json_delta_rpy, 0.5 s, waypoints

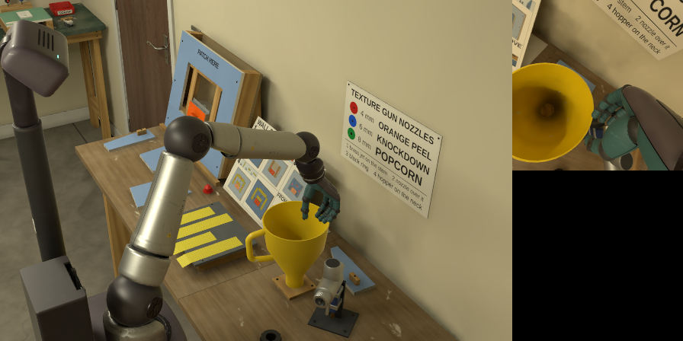R 616 149 314, -29 2 -96, 96 -5 -29, 29, tips 15 24 124, 21 69 125, 4 69 125, -13 69 121, -28 71 109. Base. Camera -222 -995 1334, 42 73 -53, 87 -50 1

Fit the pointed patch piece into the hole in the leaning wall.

{"arm": {"position": {"x": -3.2, "y": 2.2, "z": 1.3}, "rotation": {"roll": -0.1, "pitch": 0.0, "yaw": 0.0}, "grip": 0.31, "thumb": {"thumb_x": 0.2, "thumb_y": -0.3, "thumb_z": 0.0}, "ring": {"ring_x": -0.2, "ring_y": 0.3, "ring_z": 0.5}, "little": {"little_x": -0.1, "little_y": 0.1, "little_z": 0.0}}, "base": {"forward": 11.9, "left": -12.0, "turn_left": 0.0}}
